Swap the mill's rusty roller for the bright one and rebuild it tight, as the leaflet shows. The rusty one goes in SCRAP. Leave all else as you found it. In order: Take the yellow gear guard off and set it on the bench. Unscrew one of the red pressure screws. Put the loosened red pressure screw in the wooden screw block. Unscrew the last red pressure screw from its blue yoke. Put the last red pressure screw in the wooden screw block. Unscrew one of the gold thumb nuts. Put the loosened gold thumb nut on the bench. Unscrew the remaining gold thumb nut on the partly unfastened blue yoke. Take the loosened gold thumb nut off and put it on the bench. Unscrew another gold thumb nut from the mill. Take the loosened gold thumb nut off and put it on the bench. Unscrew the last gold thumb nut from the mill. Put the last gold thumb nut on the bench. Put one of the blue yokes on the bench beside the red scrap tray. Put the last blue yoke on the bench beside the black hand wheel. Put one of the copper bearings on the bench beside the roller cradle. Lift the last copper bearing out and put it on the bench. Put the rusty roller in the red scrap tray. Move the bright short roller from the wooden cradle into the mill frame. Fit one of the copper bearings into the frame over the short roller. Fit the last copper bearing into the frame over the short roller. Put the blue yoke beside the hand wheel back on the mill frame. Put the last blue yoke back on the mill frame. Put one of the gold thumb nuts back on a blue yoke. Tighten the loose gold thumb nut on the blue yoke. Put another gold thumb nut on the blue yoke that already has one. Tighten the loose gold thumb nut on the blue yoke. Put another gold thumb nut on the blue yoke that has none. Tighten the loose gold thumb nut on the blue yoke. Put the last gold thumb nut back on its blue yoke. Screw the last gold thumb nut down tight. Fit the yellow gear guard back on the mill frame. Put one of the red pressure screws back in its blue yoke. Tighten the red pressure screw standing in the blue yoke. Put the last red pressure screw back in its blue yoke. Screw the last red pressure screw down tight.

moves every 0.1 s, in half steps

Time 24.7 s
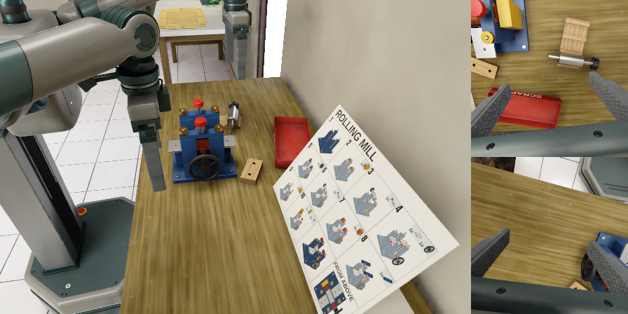C538 R456608372500600500475500597128e395549313 L495601481500600500475500597128e438547543

R497498501 L497498501
R497494501 L496494502
R497482501e502484501 L496482502e503488495
R497466501e502466501 L496466502e502470497
R496446502e503450502 L496448502e501452494
R496434502e502440504 L496434502e501444491
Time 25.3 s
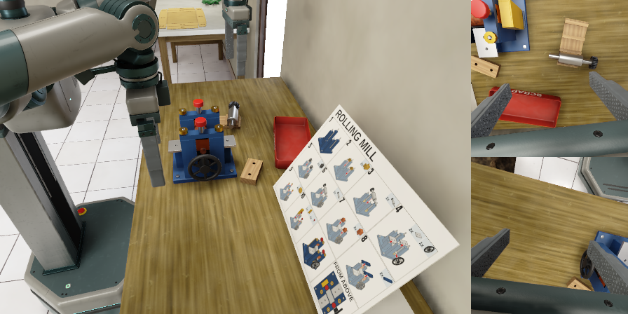C538 R456604372500600500475500597128e395545313 L495597481500600500475500597128e438543543

R496434502e502440504 L497434501e501446491
R497438501e502442501 L497438501e502448492
R497442501e502442501 L497442501e501448494
R497444501e502444501 L499444502e503448495
R497444501e503444502 L498444503e502446497
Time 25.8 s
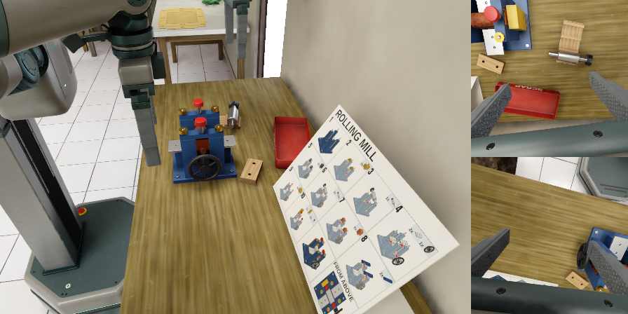C538 R456591372500600500475500597128e395533313 L495584481500600500475500597128e438531542

R496442502e504444500 L496442502e503446495
R497440501e503442502 L496440502e502444497
R497444501e504444500 L497444501e503446495
R497454501e505452499 L497456501e504454498
L497474501
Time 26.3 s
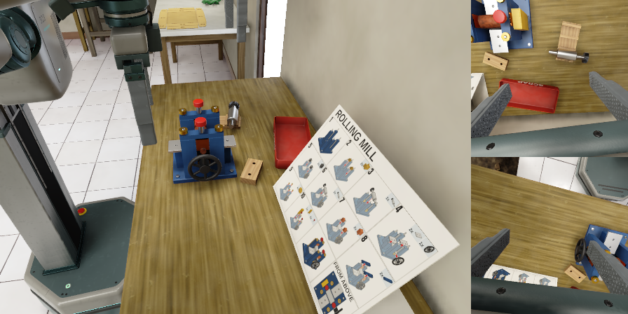C538 R456580372500600500475500597128e395522313 L495573481500600500475500597128e438519542

hold
hold
hold
hold
hold
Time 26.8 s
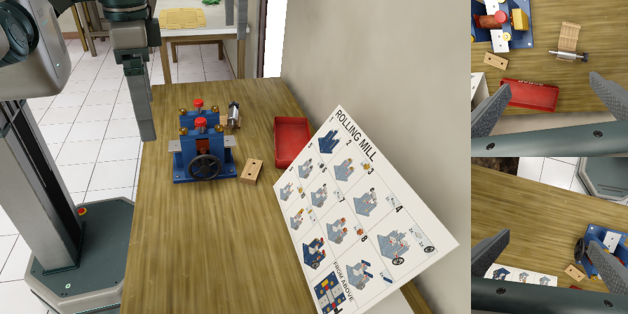C538 R456579372500600500475500597128e395520312 L495572481500600500475500597128e438518543

B501498496
B505492484
L497498501 B511483465
B516474448
B519469439
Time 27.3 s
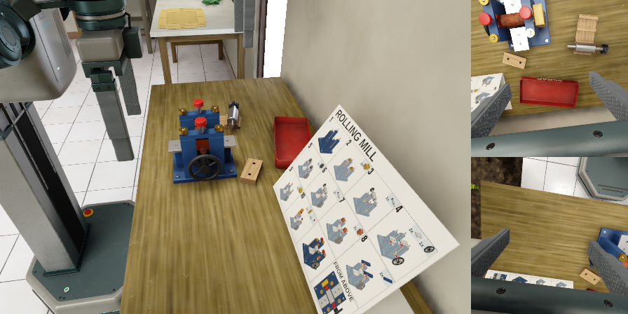C538 R451578354500600500486500599128e387520303 L503572458500600499486500599128e450518528

B520468437
B518471443
B514478455
B507488474
hold
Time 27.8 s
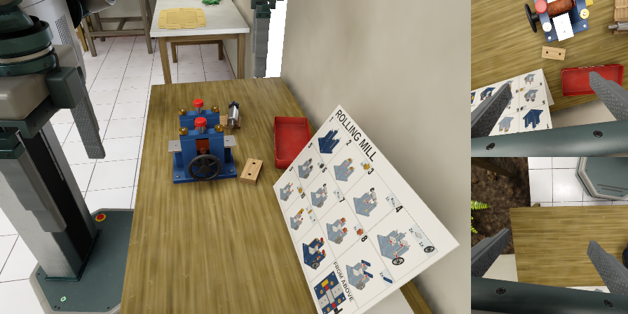C538 R442579326500600501501499600128e368520286 L509572421500600501501499600128e470518497

hold
hold
hold
hold
hold
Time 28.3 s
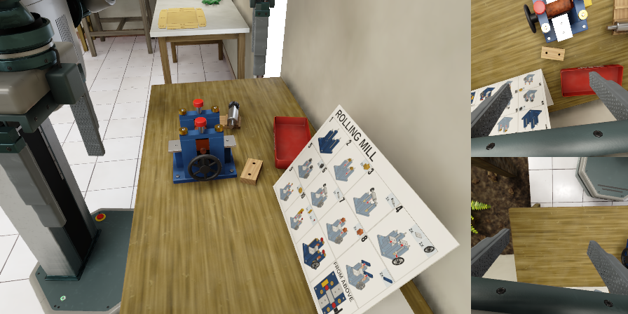C538 R442579327500600500501500600128e368520286 L509572422500600500501500600128e469518497

hold
hold
hold
hold
hold
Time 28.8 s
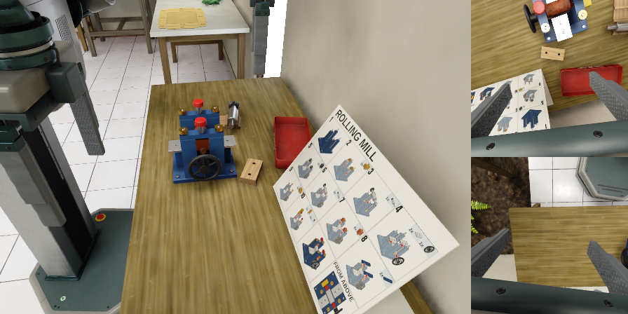C538 R442579327500600500501500600128e368520286 L509572423500600500501500600128e470518497

hold
hold
L482504515500514500500
L467512529498530499500
L442524550498554499500
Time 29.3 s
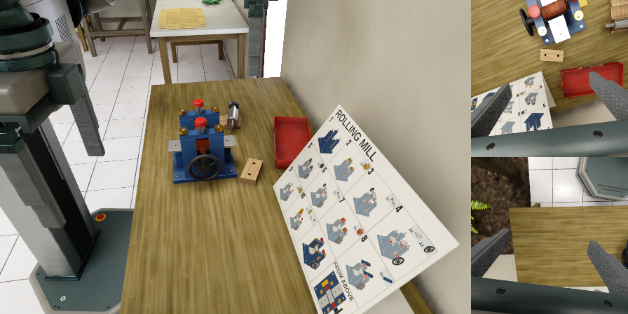C538 R442579327500600500501500600128e368520286 L506573424500600500511500599128e470518500

L421536565500574500500
L404546579500590500500e508532606
L396554585500598500500e505538609
L392562588501602503500e502546609
L393566586501602503460
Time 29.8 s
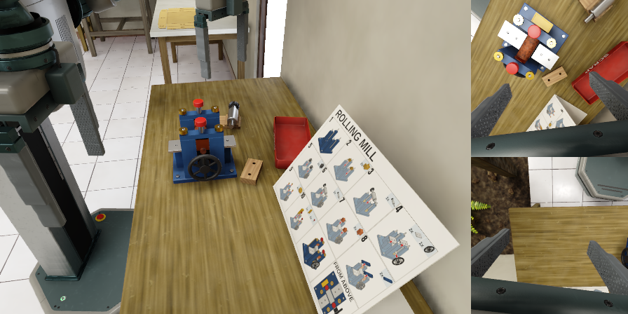C538 R442579327500600500501500600128e368520286 L487584440501600500568500573128e471524521

L396574585501600503460
L400582581502594501460
L411592571501582503484
L428596558501568503500
L450586538501544503500
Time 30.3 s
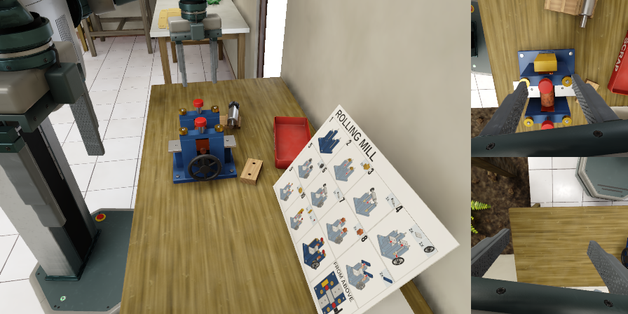C538 R442579327500600500501500600128e368520286 L469601454500600500598500522072e471538538

L474570522502524501500
L488542509
hold
hold
hold
hold
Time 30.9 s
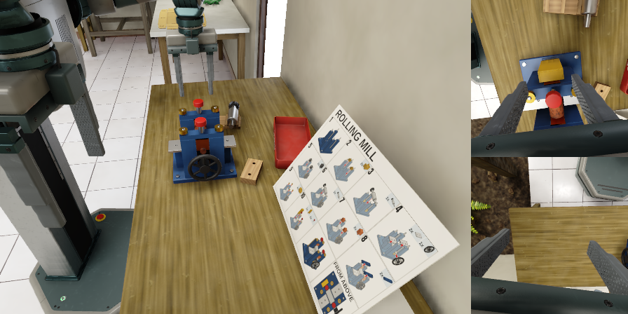C538 R442579327500600500501500600128e368520286 L467609456500600500599500516072e471544540

hold
hold
L498498503
L497498505
hold
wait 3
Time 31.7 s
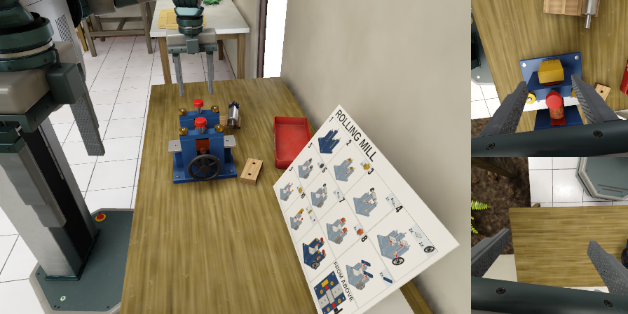C538 R442579327500600500501500600128e368520286 L467609456500600500599500516072e471544541

L498514499
L499532497e503514495
L500550496
L502560497
L501566498
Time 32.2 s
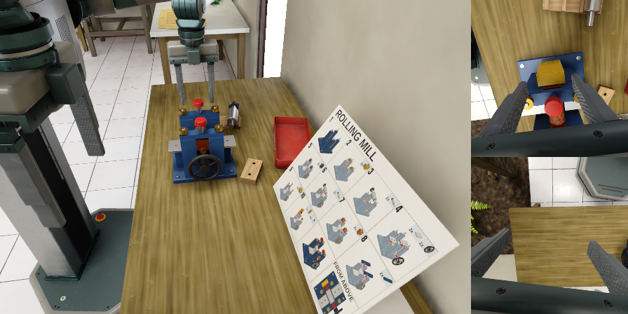C538 R442579327500600500501500600128e368520286 L467617455500600500599500516072e471547540

L500568500
L499570502
L499568502
L499562502
L499552502
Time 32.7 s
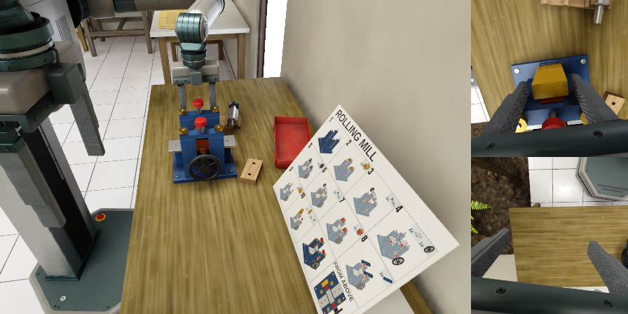C538 R442579327500600500501500600128e368520286 L468630455500600501599500516072e472557540

L498532503498500499500
L496516502
hold
hold
hold
L499498502500500500477
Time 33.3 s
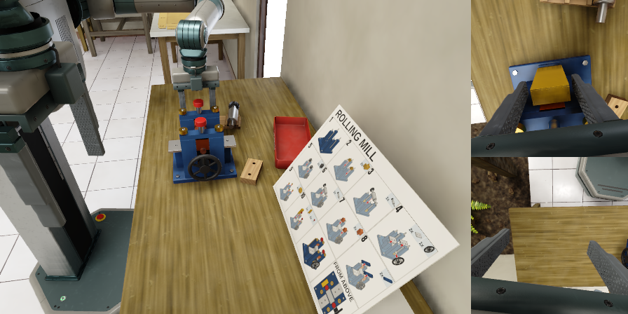C538 R442579327500600500501500600128e368520286 L467634455500600500599500516072e471560540

hold
hold
hold
L497492501
L497480501500500500493
L497468501500500500504
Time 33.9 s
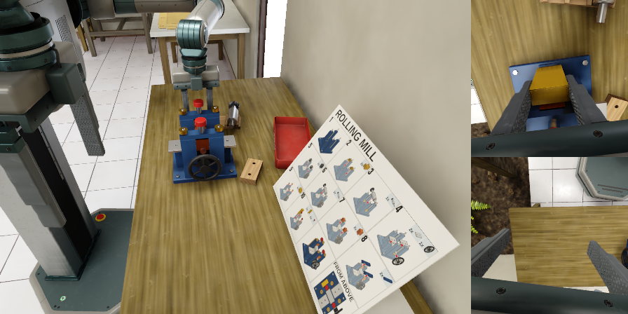C538 R442579327500600500501500600128e368520286 L468633455500600500599500516054e472560540

L499462502
L498460503
L498460503
L497462510
L495468520
